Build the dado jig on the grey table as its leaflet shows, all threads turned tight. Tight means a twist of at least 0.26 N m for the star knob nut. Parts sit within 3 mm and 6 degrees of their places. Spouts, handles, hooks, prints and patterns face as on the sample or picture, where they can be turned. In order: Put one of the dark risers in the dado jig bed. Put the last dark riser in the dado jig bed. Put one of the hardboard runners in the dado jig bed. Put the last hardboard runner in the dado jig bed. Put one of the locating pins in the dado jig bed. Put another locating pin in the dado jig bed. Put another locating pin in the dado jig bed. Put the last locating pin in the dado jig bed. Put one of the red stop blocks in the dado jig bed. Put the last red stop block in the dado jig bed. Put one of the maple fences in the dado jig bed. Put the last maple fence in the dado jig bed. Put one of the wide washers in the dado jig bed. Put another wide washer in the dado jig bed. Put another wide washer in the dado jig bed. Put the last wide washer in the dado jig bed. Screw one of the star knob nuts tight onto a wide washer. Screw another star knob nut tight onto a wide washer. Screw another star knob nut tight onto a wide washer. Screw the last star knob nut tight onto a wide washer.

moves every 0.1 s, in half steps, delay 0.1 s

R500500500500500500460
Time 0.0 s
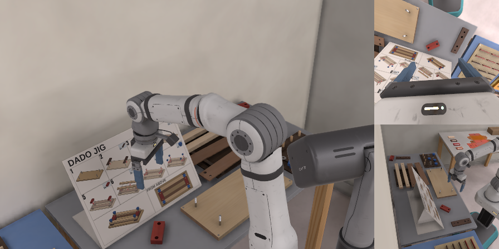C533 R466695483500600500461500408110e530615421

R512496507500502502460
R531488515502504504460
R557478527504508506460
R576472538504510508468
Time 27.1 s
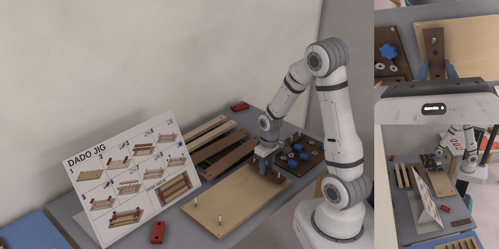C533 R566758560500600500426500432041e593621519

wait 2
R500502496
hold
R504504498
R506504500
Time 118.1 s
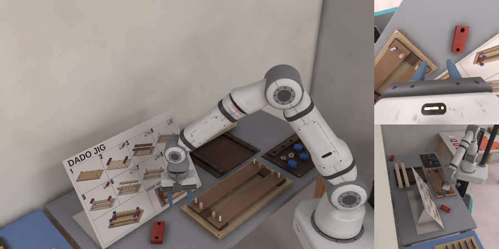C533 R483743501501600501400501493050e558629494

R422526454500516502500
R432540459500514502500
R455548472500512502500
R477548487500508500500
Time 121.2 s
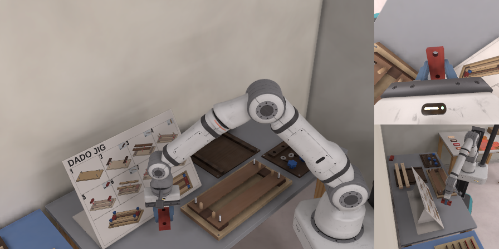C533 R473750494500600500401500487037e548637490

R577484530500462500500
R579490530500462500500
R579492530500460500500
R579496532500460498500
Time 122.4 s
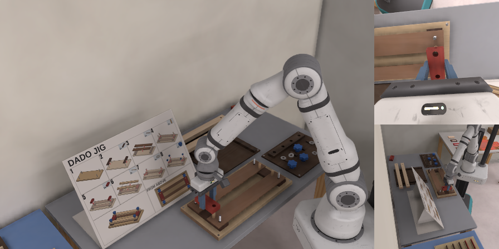C533 R508749507500600501426501432037e570623495

R500504500500502500500
R500508500
R500512500
R502512500
R502512500
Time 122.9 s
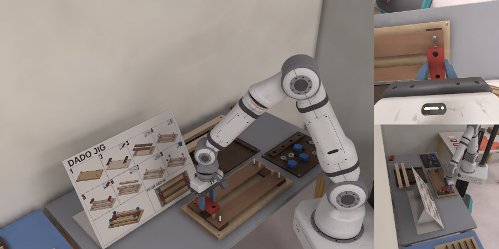C533 R508750507500600501426501433037e569624496

R500510500
R500510500
R500512500
R500512500
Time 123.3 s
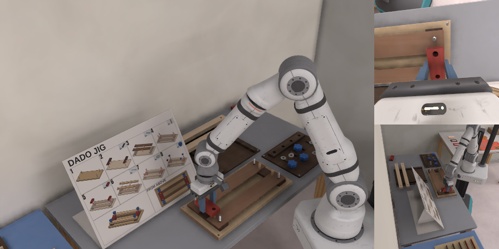C533 R508753507500600501426501433037e568624496

R500512500
R500512500
R502514500
R502514500
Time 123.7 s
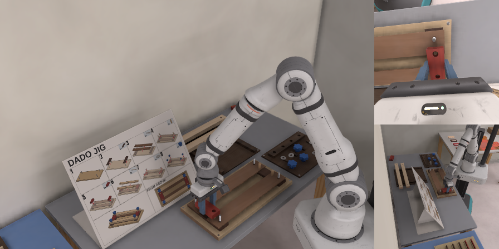C533 R508755507500600501426501433037e566625496

R500512500
R500512500
R500510500
R500508500500502500500
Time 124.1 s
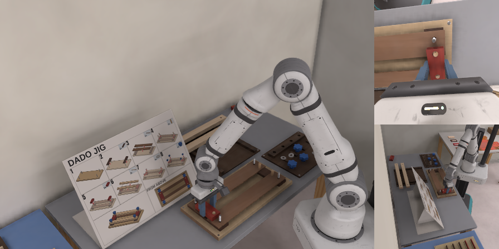C533 R508757507500600501426501433037e564626497

hold
hold
R500500500500500500500
hold
hold
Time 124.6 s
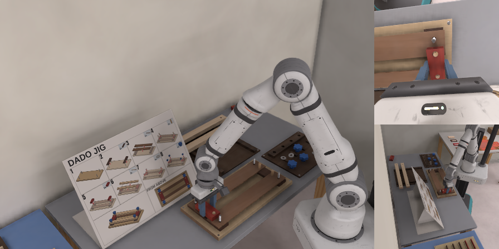C533 R508757507500600501426501433037e564626497

hold
R500500500500500500510
R500500500500500500509
hold
hold
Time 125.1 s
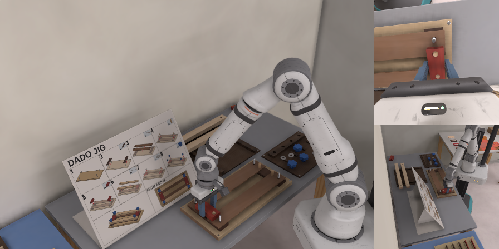C533 R508757507500600501426501433042e564626497

R500490500
R500462500
R500434500
R502420500
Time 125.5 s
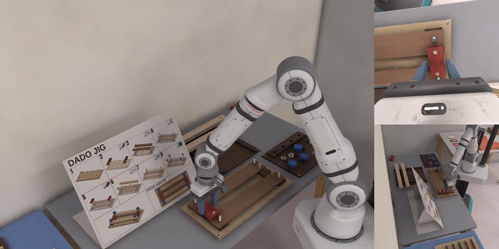C533 R508752507500600501426501433046e567625496

R502428500
R500458500
R500486500
hold
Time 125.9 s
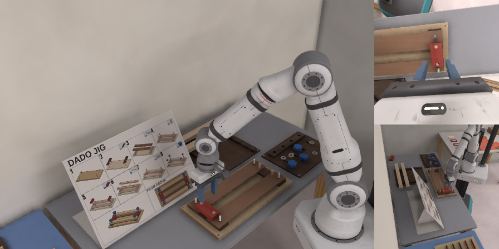C533 R508740507500600501426500433046e576620494

hold
B500500499
B498500493
B494500483
B490500469
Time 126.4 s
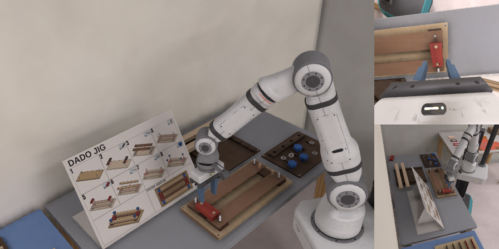C533 R508740507500600501426501433046e577620494

R502498504 B487500455
B484500441
B481500427
R502500500 B478500415
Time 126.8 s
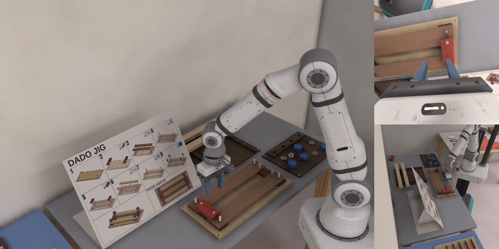C533 R515740517500600501421501439046e582620499

B476499404
R500502504 B474500392
R502500502500502500500 B473500381
B474499376
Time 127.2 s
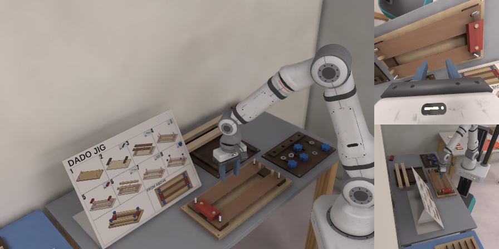C533 R531740535501600500412501453046e594621506

B473500371
B472501366
R502498498 B473500367
B474499369
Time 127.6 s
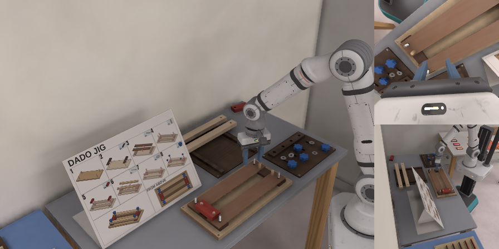C533 R555740555501600500403501474046e610621513

B476500374
B478499383
B480499393
R498502502 B481500406
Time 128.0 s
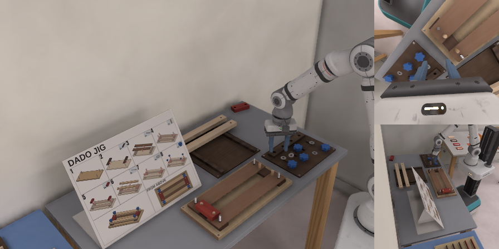C533 R581740572501600500400501496046e625620518

R498498496 B483499420
B488497436
R498502502 B492497452
R498500498500498500500 B496497466
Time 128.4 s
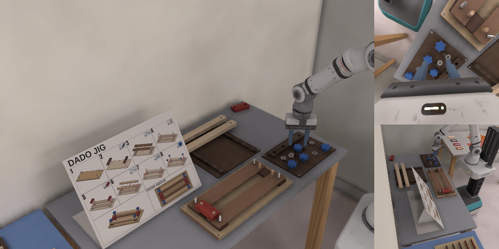C533 R600740580501600500401501512046e636620520

R498500498 B497497469
B498497460
B498497444
B499496428
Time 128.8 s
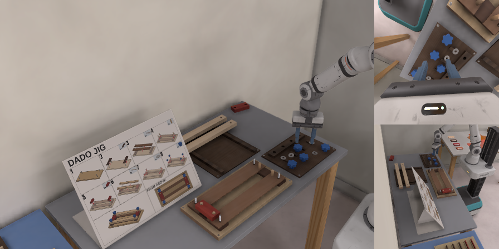C533 R607740583501600500402501517046e639620521

B499496417
R502500500 B500495412
B500494416
B500494427
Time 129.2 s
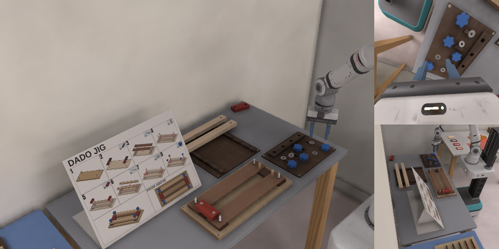C533 R624740591501600500406500533046e646620525

B499493442
R498498498 B500491464
B505491478
B515490487
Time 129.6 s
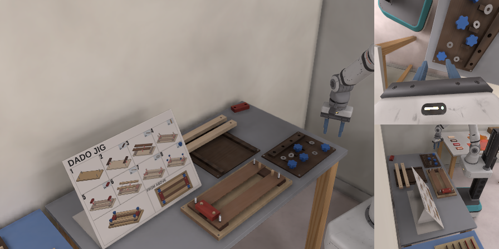C533 R638740595500600500410500544046e651620527

R496502502 B526491497
B535492509
B541493515
R500500502 B545494517
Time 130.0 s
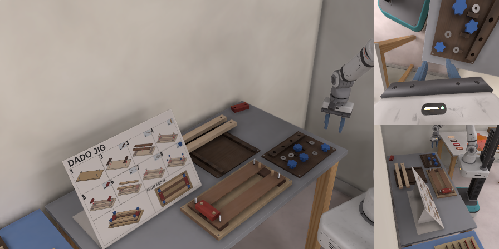C533 R639740604500600500413500549046e649620536

B546495518
B543495518
B538496518
B531496518
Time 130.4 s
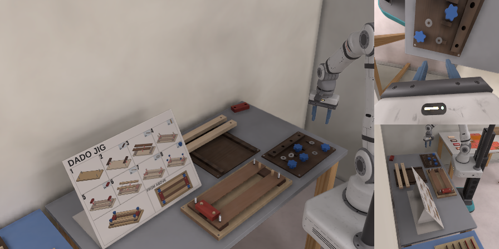C533 R630740621501600500413501549046e640620552

B522496518
hold
hold
hold
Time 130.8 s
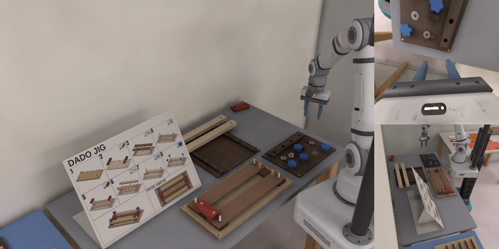C533 R624740629501600499412501548046e635620560

hold
hold
hold
hold
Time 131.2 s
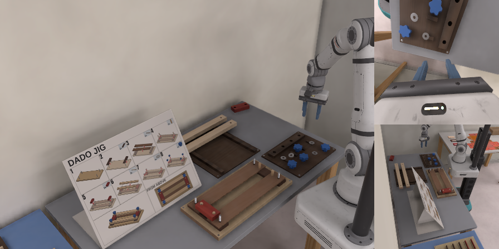C533 R623740629501600500412501547046e635620560

hold
hold
R481502517500504500504 B500500500
R460506536500510500500
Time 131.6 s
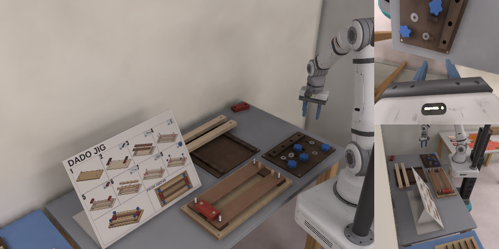C533 R623740628500600500412501547046e635620560

R439510557500516500500
R425512569500520500500
R418512574500522500500
R416512576500522500500
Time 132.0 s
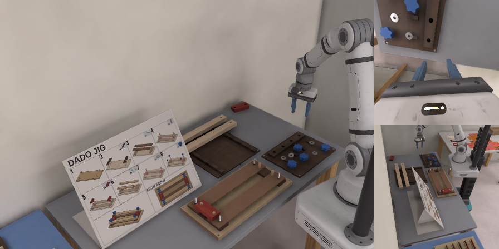C533 R612742639501600500417501556050e629625569

R418512576502522502500
R418512576502522502500
R418512576500522500500
R418514576500522500500
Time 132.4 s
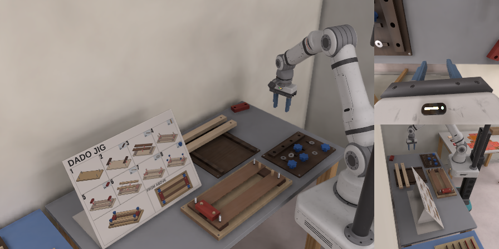C533 R594744655501600500427501569050e620635582

R418514576502522500500
R418512574502522502500
R418512574502522502500
R418516574502520500500
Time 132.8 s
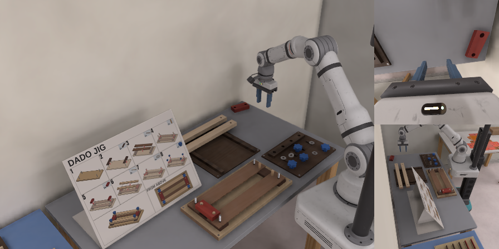C533 R577747671501600499440501580050e610650595

R420520574502520500500
R425522571500520502500
R441528557500516502500
R458532540502512500500
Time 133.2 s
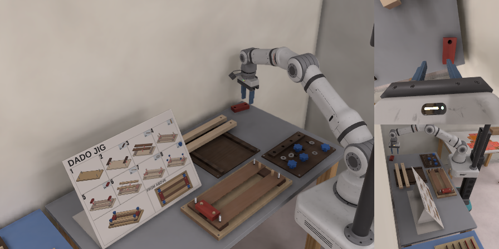C533 R560751687501600499453501588050e600673606

R477520521502508500500
hold
R502498502
hold
